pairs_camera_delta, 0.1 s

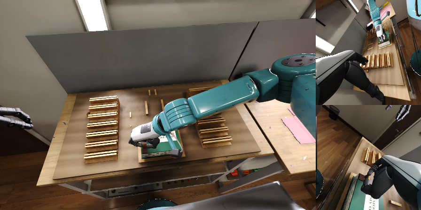R -49 150 524, 0 63 77, -99 -10 8, 5, tips 18 32 107, 19 60 108, 6 45 64. L -385 81 352, 0 62 79, -75 52 -41, 96, tips 15 12 123, 21 -106 124, 4 -106 125. Base. Head -12 52. Camera 1382, 0 -62 -79

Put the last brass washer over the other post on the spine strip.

R: position x=+0 y=+3 z=+4 grip=-5 thumb thumb_x=+0 thumb_y=+3 thumb_z=-2 index index_x=+1 index_y=-3 index_z=-2 middle middle_x=+0 middle_y=-1 middle_z=+1 | base forward=+0 left=+0 turn_left=+0.0 | head pan=-0.1 tilt=+0.0
